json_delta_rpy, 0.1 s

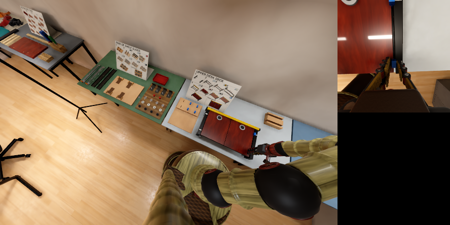R 385 -346 104, 0 0 -100, 0 -100 0, 22. Base. Camera 30 212 1054, 36 18 -92, 44 -90 0

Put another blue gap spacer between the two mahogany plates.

{"arm": {"grip": 0.23}}
